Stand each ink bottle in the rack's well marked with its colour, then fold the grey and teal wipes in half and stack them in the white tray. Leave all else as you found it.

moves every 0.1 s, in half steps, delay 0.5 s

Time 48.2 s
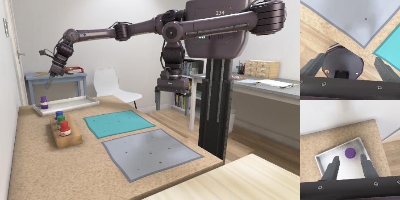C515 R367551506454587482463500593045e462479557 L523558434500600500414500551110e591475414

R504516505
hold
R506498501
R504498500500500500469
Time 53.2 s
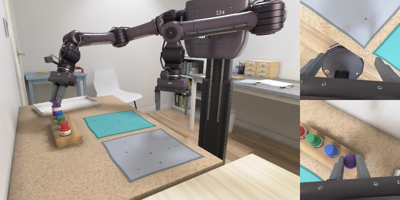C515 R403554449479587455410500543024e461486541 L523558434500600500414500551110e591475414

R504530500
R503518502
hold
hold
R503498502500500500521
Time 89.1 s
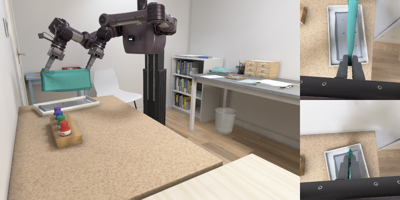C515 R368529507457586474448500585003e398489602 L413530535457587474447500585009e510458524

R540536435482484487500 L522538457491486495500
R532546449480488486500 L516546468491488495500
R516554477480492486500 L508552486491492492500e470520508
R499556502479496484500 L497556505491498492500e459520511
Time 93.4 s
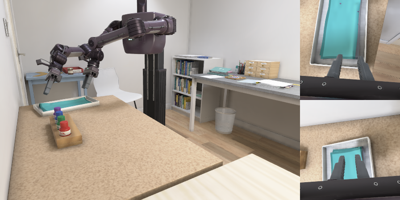C515 R366555511480582446438532572032e388506624 L407554546470585457436515575035e489471535

L517484507e516500493
R505498503503500502500 L503498502500500500500
R501500503
hold
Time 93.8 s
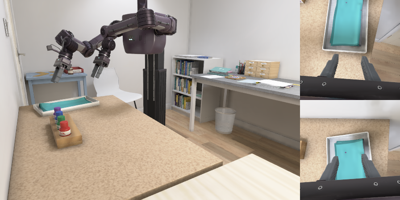C515 R378540513465586462435507575050e395501612 L422540551463586465435502576050e501460528

hold
hold
R505498503501500498500e497490498 L503500502
R504498505 L502500504e504512498
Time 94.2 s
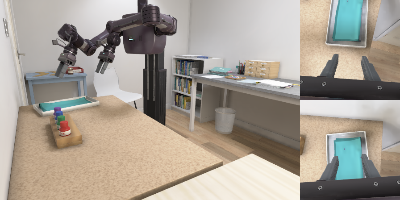C515 R381537514461586467435500576050e397500608 L426537552462586467435500576050e504460527

Le501510498
hold
hold
hold
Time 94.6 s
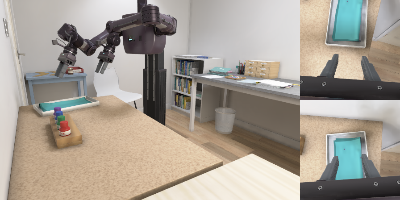C515 R381537514462586467435500576050e397500608 L426537552462586467435500576050e503460527

R503498502
hold
hold
hold
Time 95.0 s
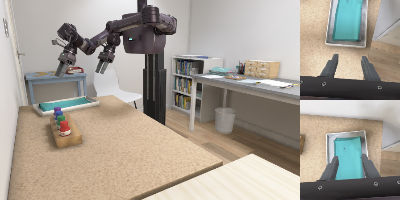C515 R381537514462587467435500576050e397499608 L426537553462586467435500576050e503461527

hold
hold
hold
hold
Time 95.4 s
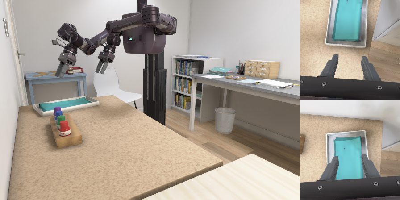C515 R381537514462587467435500576050e397499608 L426537553462586467435500576050e503461527

hold
hold
hold
hold
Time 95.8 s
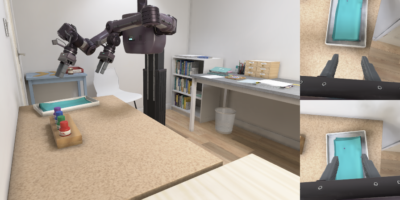C515 R381537514462587467435500576050e397499608 L426537553462586467435500576050e503461527

done
